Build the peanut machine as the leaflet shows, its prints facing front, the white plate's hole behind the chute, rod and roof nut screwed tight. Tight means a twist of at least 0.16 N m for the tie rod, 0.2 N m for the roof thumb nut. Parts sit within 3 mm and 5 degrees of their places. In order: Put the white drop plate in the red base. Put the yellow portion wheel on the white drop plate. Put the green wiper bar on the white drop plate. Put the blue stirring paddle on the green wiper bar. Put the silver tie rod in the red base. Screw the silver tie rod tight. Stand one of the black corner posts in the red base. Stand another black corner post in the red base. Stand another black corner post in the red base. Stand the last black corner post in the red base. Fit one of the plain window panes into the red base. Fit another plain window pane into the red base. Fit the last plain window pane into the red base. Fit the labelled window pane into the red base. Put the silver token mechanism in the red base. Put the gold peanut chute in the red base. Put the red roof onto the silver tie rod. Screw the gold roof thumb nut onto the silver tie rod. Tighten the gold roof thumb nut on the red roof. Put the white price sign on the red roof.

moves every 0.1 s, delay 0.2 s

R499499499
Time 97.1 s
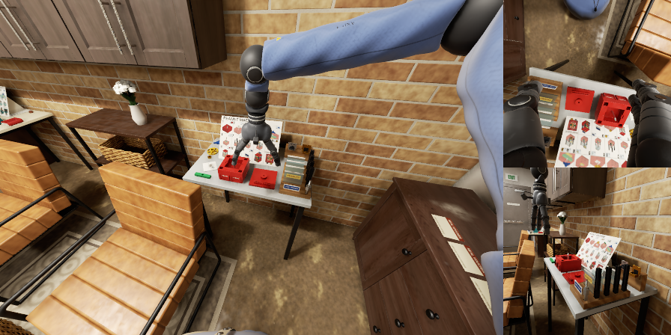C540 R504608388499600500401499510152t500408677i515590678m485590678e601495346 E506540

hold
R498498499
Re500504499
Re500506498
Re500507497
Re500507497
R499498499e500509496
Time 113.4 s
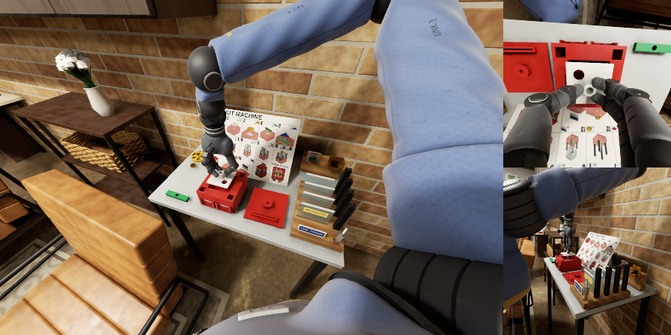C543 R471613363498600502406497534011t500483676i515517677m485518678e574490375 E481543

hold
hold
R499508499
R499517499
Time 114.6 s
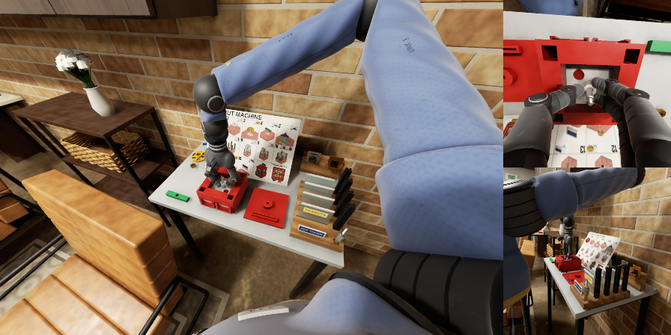C543 R471628363498600502406497534011t500483676i515516677m485518678e570499380 E481543

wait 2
Rt500509497i500493498m500491497
Rt500503499i500498499m500497499
Rt500499500i500501500m500501500
Rt500498500i500502500m500502500
Rt500497500i500503500m500503500
R500498499t500496500i500504500m500504500
R500487499t500492500i500508500m500508500
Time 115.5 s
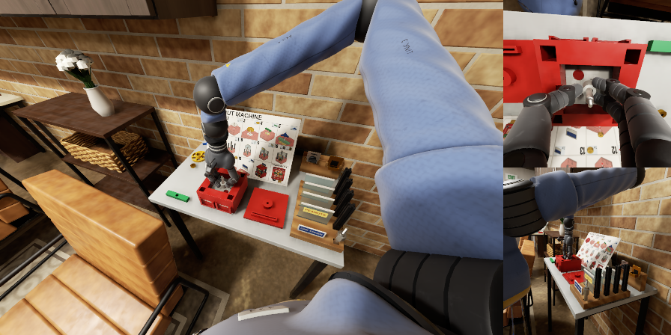C543 R471629363498600502406497534016t500480676i515519677m485520678e570500380 E481543

R500474498i500506501m500506500
R499464498e509480489
R497461501500499500500i500502501e508478488
R490467512500494499500e500483492
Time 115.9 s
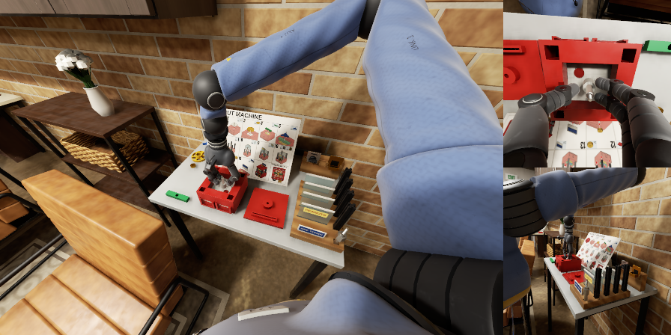C543 R471622363497600502406497534030t500473676i515525677m485526678e573494377 E481543

R481477525499489499500e489490497
R473491534499486499500e479498502
R468501538500485499500e472503505
R466507537500485500500e467506506
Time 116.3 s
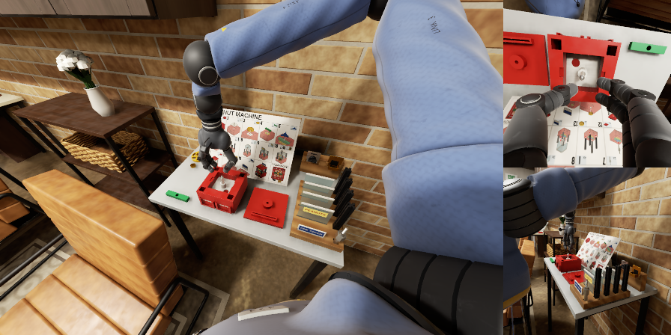C543 R464609373498600501402498520031t500472676i515526678m485527678e568488375 E481543

R465510535501485500500e465508506
R466512533501486500500e462510505
R465512533501486500500e461510504
R464511533501486500500e459510503
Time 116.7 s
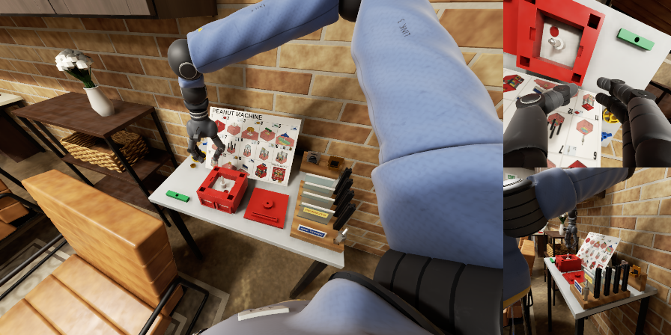C543 R449614389499600499400499497031t500472676i515526678m485527678e552490377 E481543

R464512533501486500500e458512502
R465511535502486500500e458512500
R468511536502486500500e458512499
R472511537501486500500e461514499
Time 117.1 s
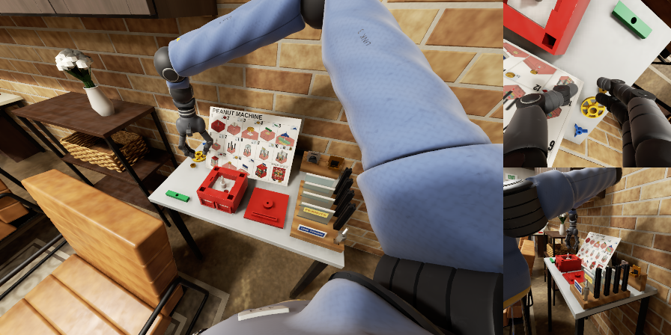C543 R434619405500600499403500476031t500472676i515526678m485527678e534494377 E481543

R479512537501488500500e466516499
R491514533e478516501
R500514526502498501500
R506510519
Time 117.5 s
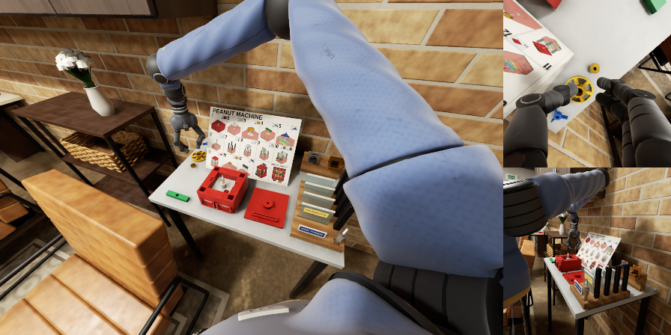C543 R425625421501600499408500460031t500472676i515526678m485527678e519500376 E481543

R508508512
R505504505
hold
R499499498
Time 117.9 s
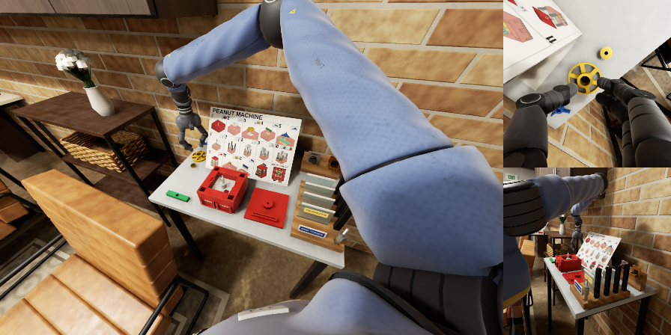C543 R428629427500600500408500460031t500472676i515526678m485527678e520503377 E481543

hold
hold
hold
R500510499t500491500i500509500m500509500
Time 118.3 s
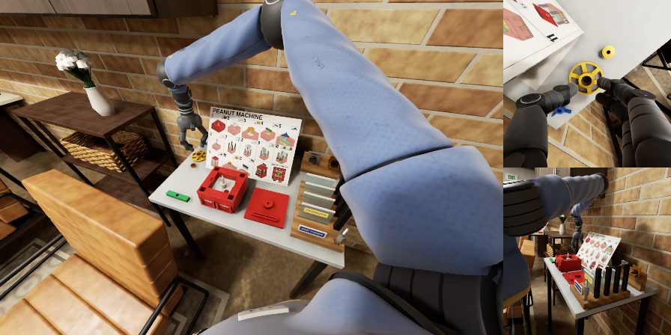C543 R428629427500600500408500460031t500472676i515526678m485527678e520503378 E481543

R500521499
R500525499
R499521499
R499515498
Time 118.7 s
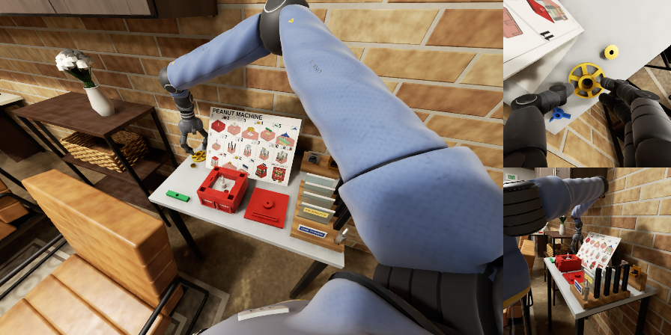C543 R428637427500600500408500460048t500464676i515534678m485535678e520508379 E481543

R500510498i500501500
R500505498e496504500
Re496502499
hold
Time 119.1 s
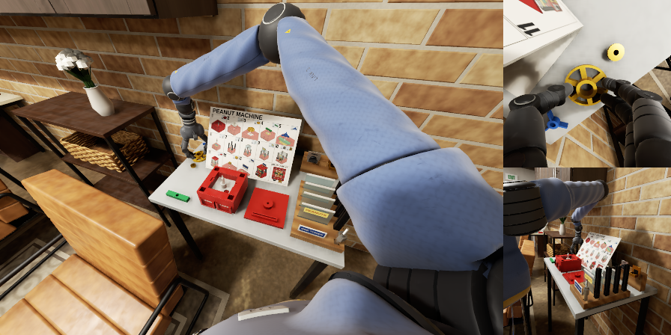C543 R428641427499600500408499460049t500464676i515535678m485535678e519511380 E481543

Rt500499501m500500501
R500501499t500503501i500497501m500497501
Rt500511500i500489500m500489500
R500501499t500512500i500488500m500488500
Rt500513500i500488500m500488500
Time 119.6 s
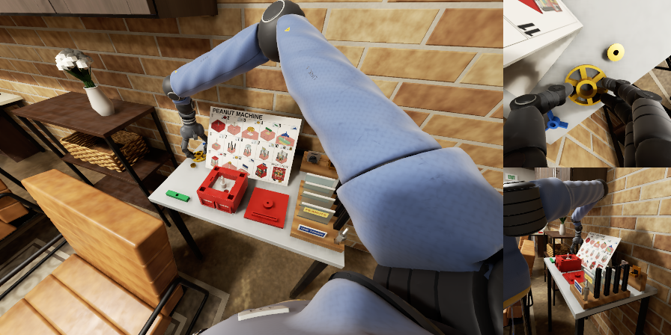C543 R427641427499600500408500460043t500467677i515532678m485532678e519510380 E481543

R500500498501499500500t500500499i500500499m500501500
Rt500501498i500499498m500501499
R500501499500500500500t500504497i500496498m500499498
Rt500506499m500497499
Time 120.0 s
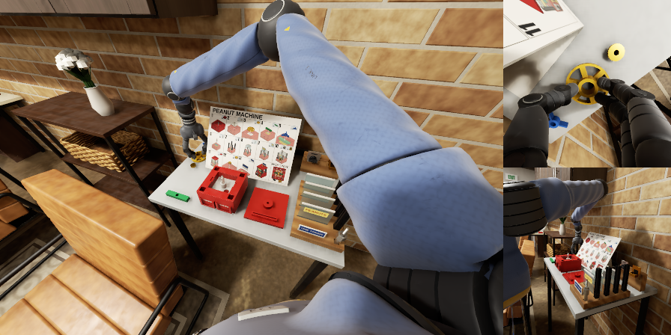C543 R428641427500600501409500459031t500473676i515527678m485526678e519510380 E481543

Rt500506499i500494499m500496499
hold
R499498498t500506498i500493498m500496499
R497489496
R495478492
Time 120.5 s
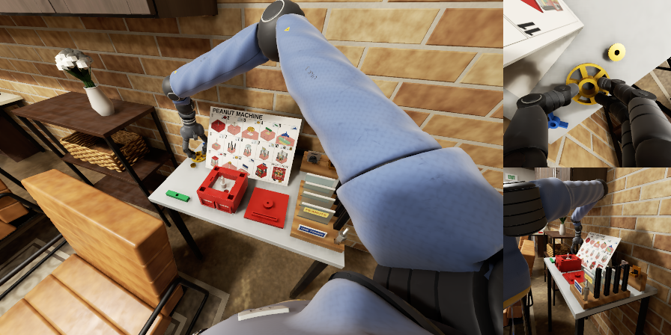C543 R428641427500600501409500459028t500474676i515526678m485524677e519510380 E481543

R493469482
R493465471500501500500
R502469462500505500500e513480496
R513474458499510500500e523481498
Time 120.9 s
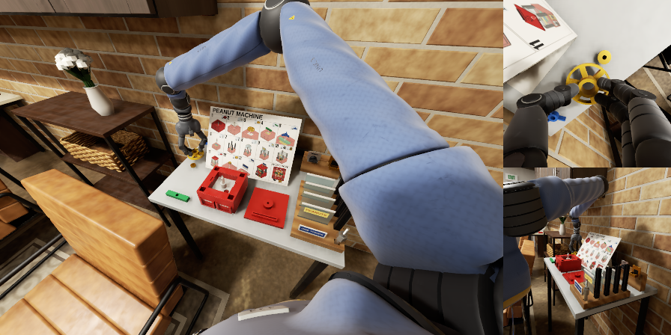C543 R425628418499600501408500461028t500474676i515526678m485524677e521503378 E481543

R523478457499512500500
R528481458499511499500
R531482459499511499500
R533482461499511500500e537489499
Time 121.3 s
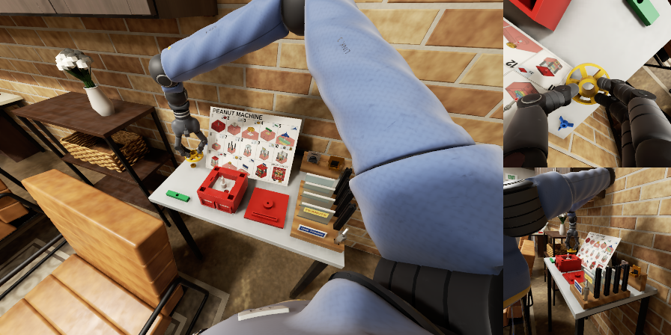C543 R436619400499600502403500477028t500474676i515526678m485524677e535495377 E481543

R534481462498510500500e538488497
R534480462498510499500e537490497
R535481462498510499500e536492496
R534481463499510499500e535491494
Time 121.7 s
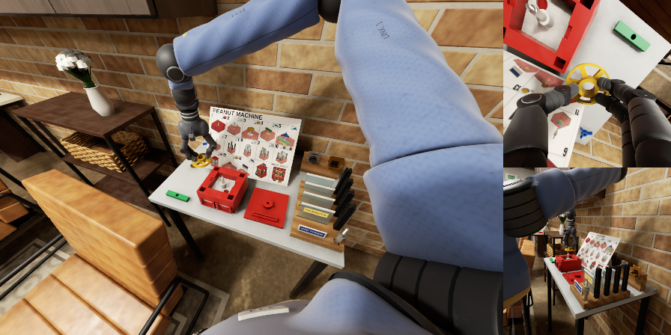C543 R449612385499600501400499491028t500474676i515526678m485524677e552489376 E481543

R534483463499510499500e535493494
R532485465498508499500e533494494
R528490469498505499500e528496495
R522496474
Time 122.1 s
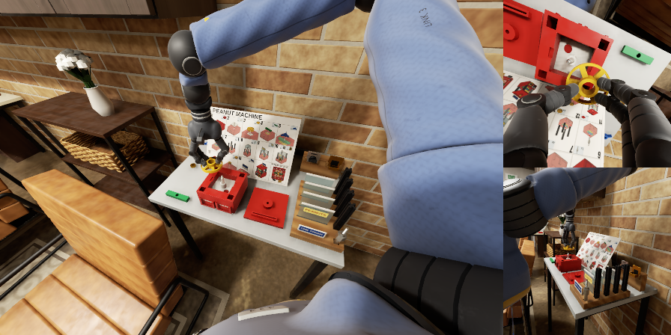C543 R464605370499600501400499504028t500474676i515526678m485524677e568484373 E481543

R512505485
R503511494
R499509498
hold
